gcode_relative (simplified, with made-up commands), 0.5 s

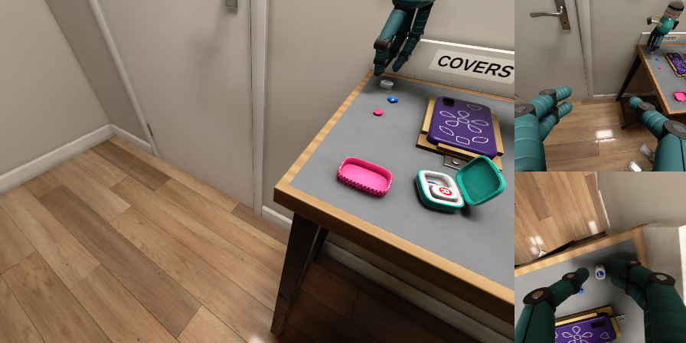R 601 -294 43, 2 1 -100, 57 -82 0, 28, tips 0 -23 146, 12 22 147, -12 22 147. L 519 195 249, 52 -56 -64, -73 -68 1, 74, tips 0 46 146, 12 -45 147, -12 -45 147. Base. Head -6 45. Camera 189 -8 192, 71 -7 -70, -10 -99 0

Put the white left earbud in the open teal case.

T1 G91 G1 X-4.1 Y-2.9 Z-0.1 A-0.4 B0.1 C0.7 S28.5
T2 G91 G1 X0.0 Y0.0 Z0.0 A0.0 B0.0 C0.0 S75.1
